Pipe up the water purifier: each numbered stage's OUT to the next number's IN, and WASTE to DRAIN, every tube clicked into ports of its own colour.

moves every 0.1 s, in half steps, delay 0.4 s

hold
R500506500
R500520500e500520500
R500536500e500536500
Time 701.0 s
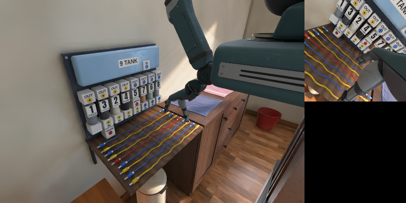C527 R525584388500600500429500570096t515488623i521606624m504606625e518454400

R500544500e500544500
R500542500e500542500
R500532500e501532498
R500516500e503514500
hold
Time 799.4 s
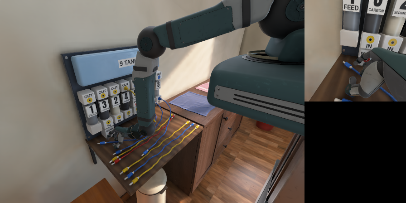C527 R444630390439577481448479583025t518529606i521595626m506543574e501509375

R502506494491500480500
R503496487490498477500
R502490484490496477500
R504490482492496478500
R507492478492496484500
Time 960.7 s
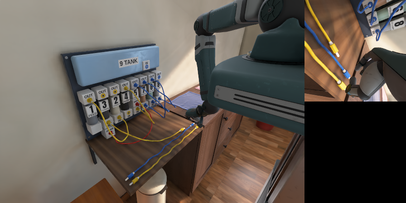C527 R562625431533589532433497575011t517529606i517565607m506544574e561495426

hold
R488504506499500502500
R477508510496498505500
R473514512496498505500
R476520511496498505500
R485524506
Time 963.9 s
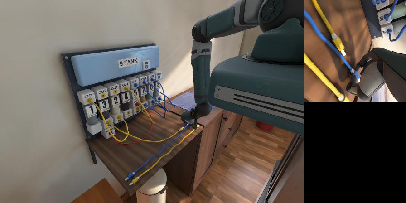C527 R556635439532590531430500571004t518533605i518559607m506544571e557500425

R498500499517484488500
R498500499524478483500t500505498m500500497
R500500497526476480500
R500500500527476478500
R500502500525480482500m500501499
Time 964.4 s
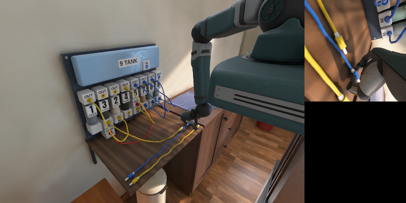C527 R556634439533587538426499567003t518533606i518559608m506544566e556502424

R500502500520484485500
R501500498512492492500
R500500500505496497500
hold
hold
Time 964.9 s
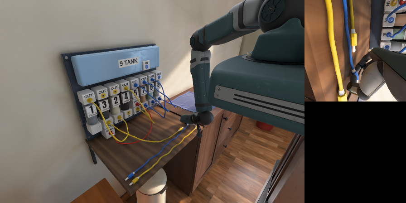C527 R555634440537569562414499551003t518533606i518559608m506544563e555511422

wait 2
Rt501508496i502491495
R500498500t502517491i504483489m500500502
R500488500t503526483i506476481
R502474501498500499500t503528480i506474478m500500501
R502456507498500496500t504529479i507473478m500500499
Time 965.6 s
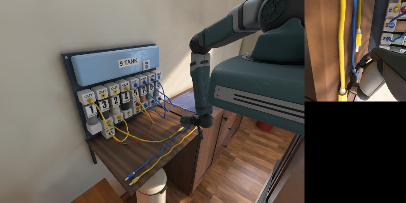C527 R555634440537566566413500549003t518533606i518559608m506545563e555512422

R504440514498498493500
R508426525493496487500t503529478m500500498
R510416536489494481500
R506416543485492478500
R499422546480488477500
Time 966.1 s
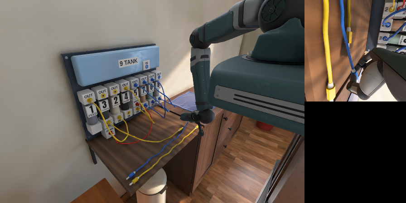C527 R556625441538565565412503548003t520534607i518559608m506545564e555503424

R487426546477484477500
R475428547477480477500
R468428546480476477500
R465428544482474478500
R461428543482472478500
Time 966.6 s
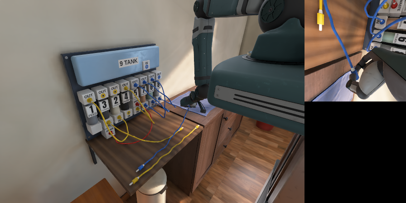C527 R556604452544567560411527537001t521536607i518559608m506545563e556471423

R456428542482470478500
R450432540483468479500
R444438538483466479500
R435446533483464479500
R428456530485462480500
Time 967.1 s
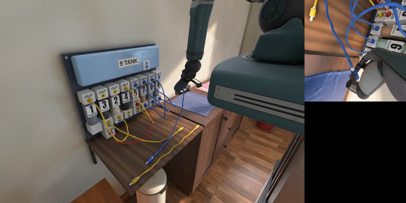C527 R546584464544567560413549508001t521536607i518559608m506545563e554447413

R430470524489458481500
R438482517495454481500
R450492511500456484500
R463498509503460487500t500527479i507473477
R473500504503466490500
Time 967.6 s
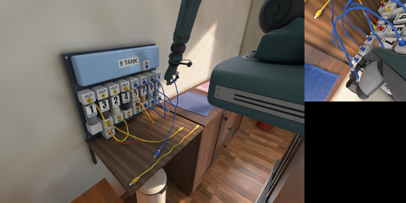C527 R529571472535568565428563472001t521536606i518559608m506545563e548441407

R481500505503474492500
R488500503502482494500
R492500501501488496500
R496500499501494498500
hold
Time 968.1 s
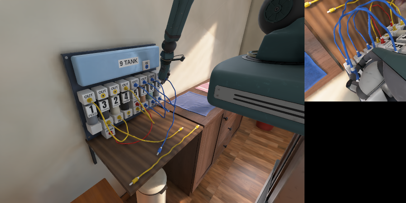C527 R519570475518563575449571452001t521536607i518559608m506545563e544443406

R500500500
hold
R499500502498500499500
R496498505491494493500
R493498509483488486500
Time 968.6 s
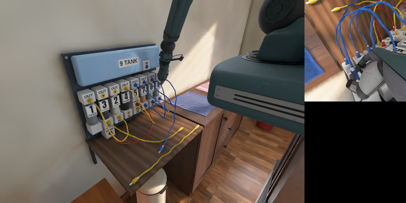C527 R518570475515563577453573450001t521536607i518559608m506545563e544443406

R490498513478486485500t499527479
R490498513480488487500
R495498506486492492500
hold
hold
Rt504525482i507472476
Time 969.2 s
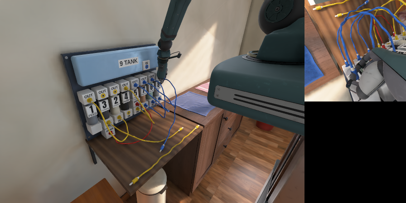C527 R516570477515569571462570439001t521536607i518559608m506545563e543446408

hold
hold
hold
hold
R502500501503508502500
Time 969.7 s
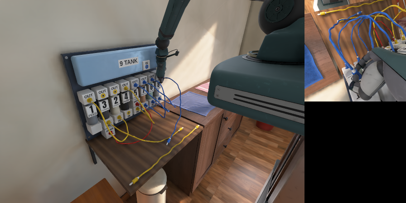C527 R516570477515573567467568434000t514537605i518559608m506545563e542448409

R500502503505518507500
R500502503507522508500t508524484
R500500503507522508500
R500500503505522509500
R500500503505522509500
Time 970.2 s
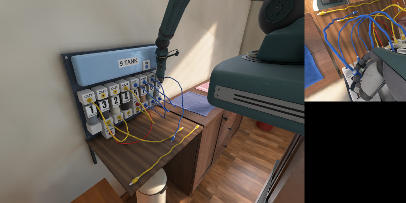C527 R516570478517572567464568437000t512538604i519559608m506545563e542448409

R498500503
R495500506t510523485
R492500507
R493500505
R495500503
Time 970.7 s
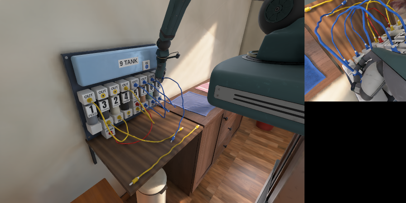C527 R516570478525570567448568448000t511538604i519559608m506545563e542447408

R495498506
hold
hold
hold
R498502503t509524485
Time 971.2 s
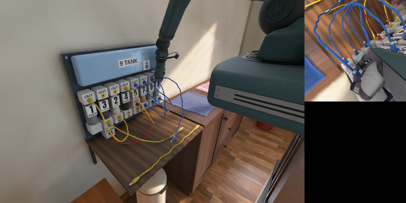C527 R515570479525570567447568449000t512538604i519559608m506545563e542448409

R499504502
R497502500
R497498500
R499494502
R499494504
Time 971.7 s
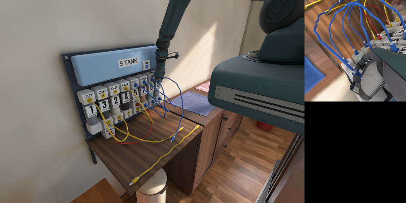C527 R515570479525570567447568449000t513537604i519559608m506545563e542448409

R501496506
R502500507
R501502506
R499504504t510524485
R496502505
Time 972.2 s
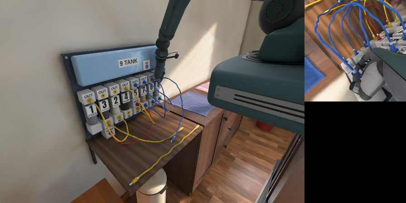C527 R515570479525570567447568449000t514537604i519559608m506545563e542448409

R495500503
hold
hold
hold
R495498506497494498500
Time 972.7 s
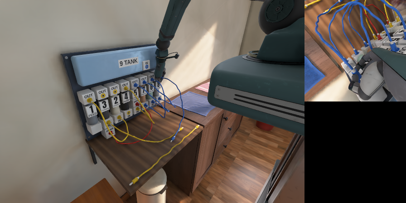C527 R515570480525570567447568449000t518536605i519559608m506545563e542448409

R491498511495488493500
R488496516497490495500
R488494516
R487494520502498501500
R488494518
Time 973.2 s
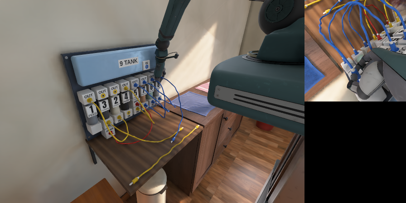C527 R514570480524571566449568446000t519536605i519559608m506545563e541449409

R487494520
R484492523t502526482i506473479
R485494522
hold
hold
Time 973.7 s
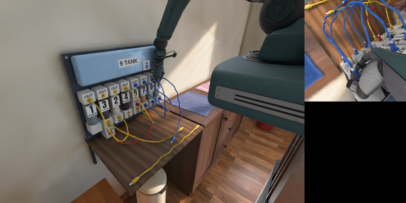C527 R512570482523571566453568443000t520537605i519559608m506545563e541451410

hold
R488494518
hold
R485494522
R483492525
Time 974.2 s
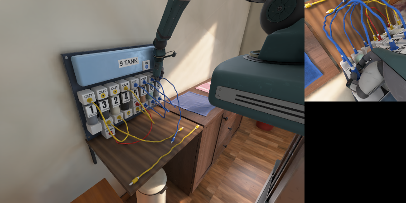C527 R512570483522571567453568443000t521538604i518560608m506545562e540452410

R483492525502502501500
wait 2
R493496512t500513492i503483491
R500500503t499500500i500499500
R502500501t500498500i500501500
Rt501497500i500504499
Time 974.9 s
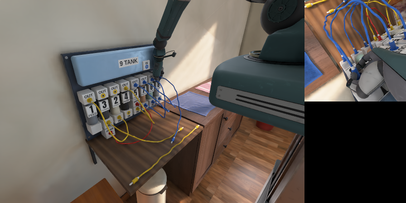C527 R512570483522571567454568443000t521538605i518560608m506545562e540452410

Rt500494502i500505499m500500502
R498496499t498493502i499504499m500499505
R494480485t497495501m500497508
R492460465t497498500i499500500m500500511
R501440444500508503500i500499500
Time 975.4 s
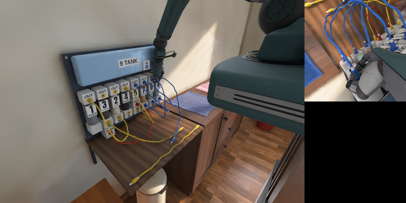C527 R512570483522571567453568444004t521535605i518563608m506545563e541451410

R510430426501520508500m500501504
R524454409501532511500
R537488399500538513500
R544512397502538514500
R541524397503536515500
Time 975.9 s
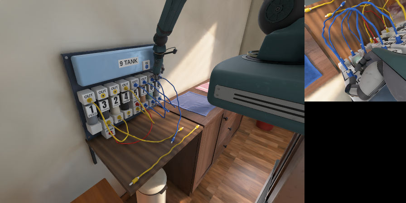C527 R512563476522571567451567445010t518529606i517565608m506543574e542442405

R538534397502534517500
R537542402503534518500
R535554408504534521500
R531562412504532521500
R526572419503532522500
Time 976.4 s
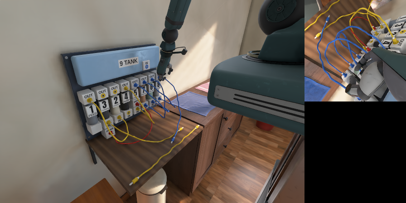C527 R522560447534573559426560468010t518529606i518565608m506543575e546426391

R521578425504532524500
R516586431503532525500
R512592440502532527500
R506598448499534530500
R501602454498534532500
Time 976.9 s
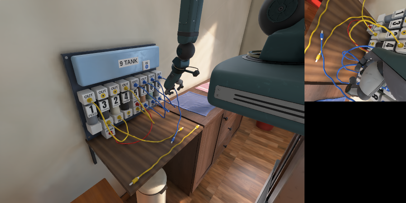C527 R531577423536579550410544495010t518529606i518565608m506543575e540435398

R496604461495534532500
R495604465494534531500
R494594469493530528500
R494578475493524525500
R494556482495518519500
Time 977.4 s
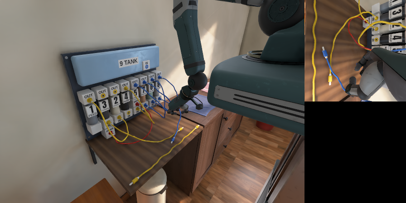C527 R533603409529587540405520525010t518529606i518565608m506543575e527470409

R496538489497512513500
R497520495499506507500
R500506497
hold
hold
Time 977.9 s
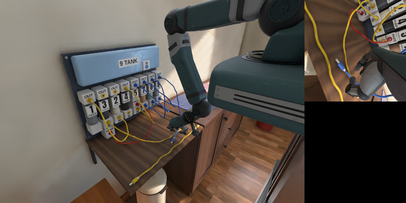C527 R532624402517594529411502546010t518529606i518565608m506543575e524495410

R488510503500498500500
R476522504500494500500
R476532504498494499500
R479534504
R488530503499498502500
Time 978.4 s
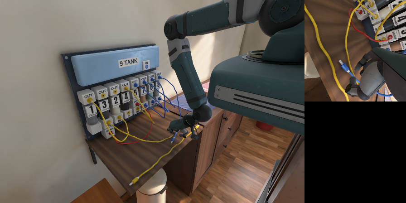C527 R530626402515595529412500547010t518529606i518565608m506543575e524497409

R494522501
R498512499
hold
hold
hold
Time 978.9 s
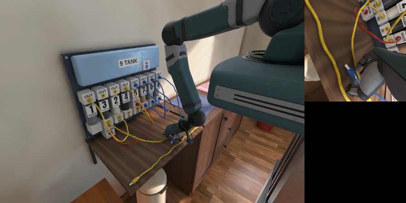C527 R526634403514595529410500544010t518529606i518565608m506543575e522503406

Rt500505500i501495500
hold
Ri500495500
Rt500502500i500495500
Rt500498499i500499499
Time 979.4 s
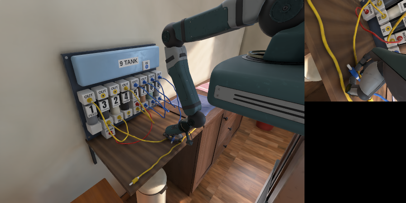C527 R526634403514595529410500544009t518530606i518564608m506543575e522503406

Rt500501499i501496498m500500498
Rt500504498i501494497m500500497
Rt501506498i501494497m500500497
Ri501494498m500500497
Rm500500497
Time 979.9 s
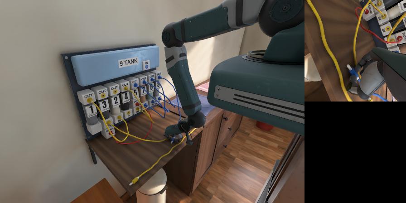C527 R526634402514595529410500544004t518532606i518560608m506543574e522503406

R502500501499504502500m500500497
R502500501497512508500t500505498i501494497m500500497
R502502501492522517500
R502502501488532524500t500506498m500500497
R502500501486540530500
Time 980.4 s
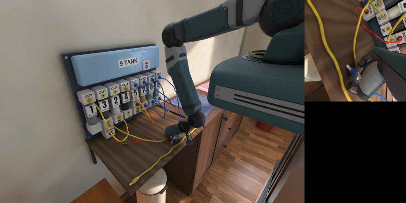C527 R526634403514595528411500545002t518533606i519558608m506543569e522503406

R502500501485540532500i501493497m500500497
R503500500485540532500
R503502500485540534500
R503502500485540534500t501506497m500501499
R500502500485538534500
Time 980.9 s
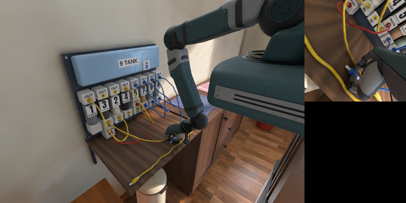C527 R526635402501599517426489567002t517534606i519558608m506543565e524506408

R500504500484538536500
R503504500484538536500
R503506500486536537500
R503506500484536539500
R503506500484536539500
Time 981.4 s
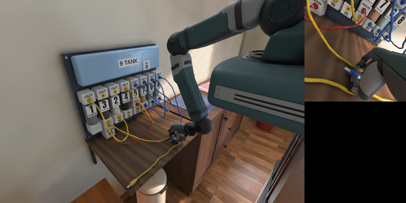C527 R525634402471596506463483591002t515534606i518558609m506544563e528513408

R502506501484534539500
R502506501486530537500
R503506502487526533500
R503504502491520524500
hold
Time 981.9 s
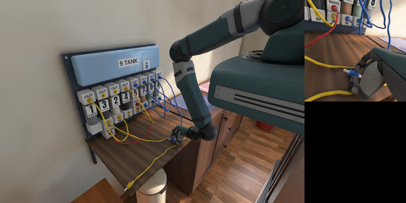C527 R524634401442581506499492600002t516534606i518558609m506544563e530520407

R502502501500502503500
hold
hold
hold
hold
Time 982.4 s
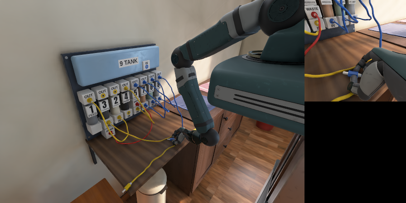C527 R524634401430571509513500599003t517534606i518558609m506544563e532524406

hold
hold
hold
hold
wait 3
Rt502513493i502486492m500500501
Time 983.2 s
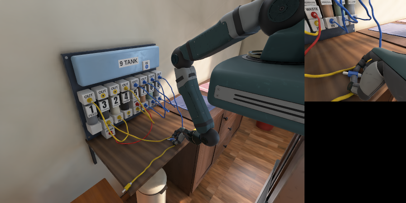C527 R524634401430571509513500599003t517534606i518558609m506544563e532524406

R500498500t504523486i505478484m500500502
R500488500500500500500t505529479i505473477m500500501
R502472501t505530478i502473476m500500499
R500452503496502499500i506472475
R500438503491502498500m500501499
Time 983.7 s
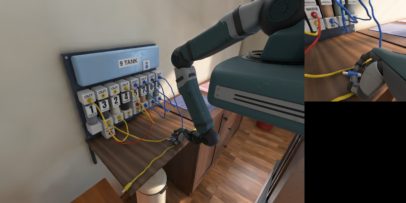C527 R524634401430571509513500599002t517534606i523558609m506544564e532524406

R500420503485504496500m500501499
R499406504479506494500
R500400510478508493500
R502400517477512494500
R503402522478514495500
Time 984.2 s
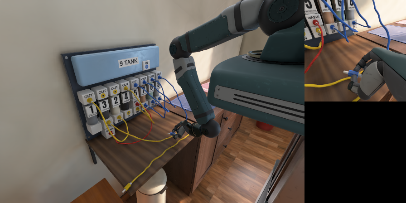C527 R524620402432573506516506599002t517535607i518559609m506545563e529510410

R500402528478514495500
R497404536480516497500
R488406544480516499500
R478414554480516499500
R471420562480516499500
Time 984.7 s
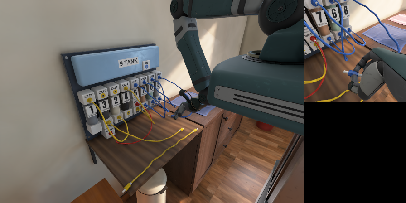C527 R525594406436577498527525593002t517535607i518559609m506545563e532470412

R465426567483516499500
R462430570483516499500
R457438573483516499500
R455444576483516499500
R452448577481516498500
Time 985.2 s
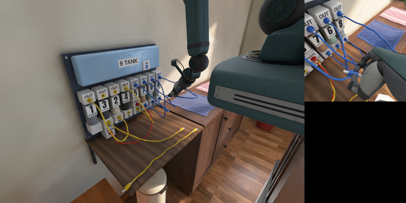C527 R519572421435576494540541582002t517535607i518559609m506545563e543434398

R453450575481516498500
R458456569484514498500
R463462560485512496500
R470470548487510497500
R476478537491508498500
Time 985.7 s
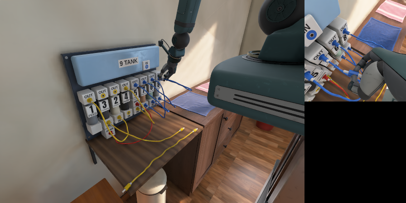C527 R506556440435575491552553567002t517535607i518559609m506545563e548424390

R483484528494506498500
R489490517496504499500
R494496508
R498498503
hold
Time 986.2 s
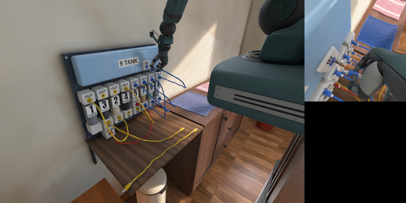C527 R499549452436576489559558557002t517535607i518558609m506545563e547425391

hold
R499500502505506507500
R498500503510512510500
R496500505512514514500
R495498506512516514500
R495498506510516516500
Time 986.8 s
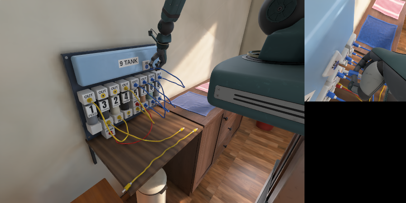C527 R498548454435576490559558556002t517535607i518558609m506545563e547426391

R496500505510512513500
R498500503507508508500
hold
hold
R500500500500500500500
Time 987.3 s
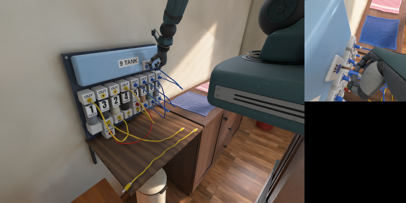C527 R496548456426567507559561553002t517535607i518558609m506545563e547425390

hold
R496500502498496496500
R492500507497494495500
R491500508
R494500508498498499500
R495500506
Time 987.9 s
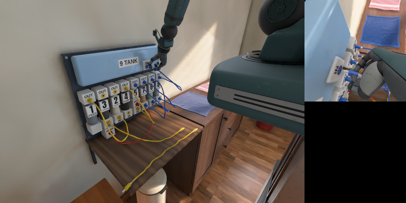C527 R496548456424565509559561553002t517535607i518558609m506545563e546425390

R495500506
R495498506
R496498505
R498500503
hold
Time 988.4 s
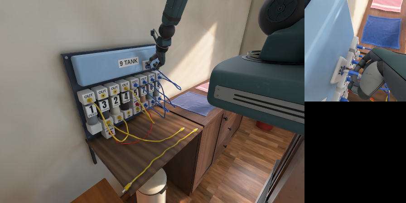C527 R494548458426567506559561554002t517535607i518558609m506545563e546426391

hold
R495498506497498498500
R491498508494496495500
R488498511495496496500
R484498513
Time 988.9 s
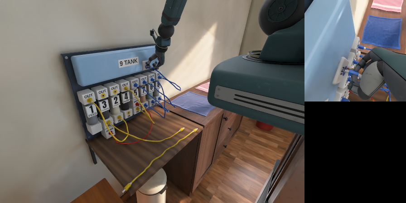C527 R493548458426567506559561554002t517535606i518558609m506545563e545427392

R484498513
R483496515
R481496518
R478496521500498500500
hold
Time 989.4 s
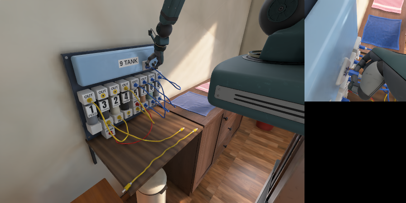C527 R492548459428569502559561553001t516536606i518559609m506545563e545428392

hold
hold
hold
R492498507t504516490i504481489
R500500500t500502499i500498499
